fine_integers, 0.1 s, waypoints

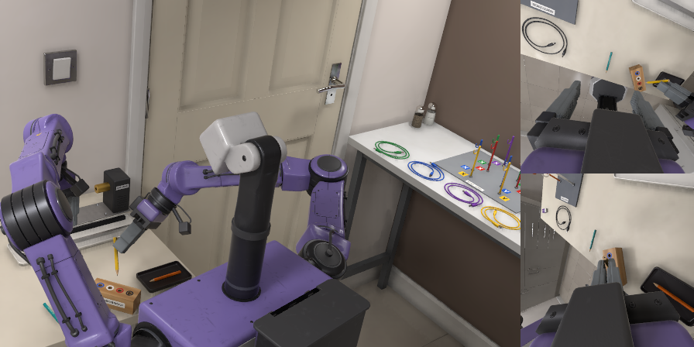R 492 -73 125, 16 66 -74, 44 -72 -54, 7. L 502 106 241, 0 0 -100, 0 -100 0, 94. Camera -627 780 1135, 57 -66 -49, -70 -70 13
49227,-7327,12468,-23919,-4865,-4101,664,50164,10598,24117,31413,-4,-8,9400

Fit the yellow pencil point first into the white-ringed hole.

46676,-4669,12079,-22597,-10980,-8619,6,50156,10610,24136,31415,-4,6,9400
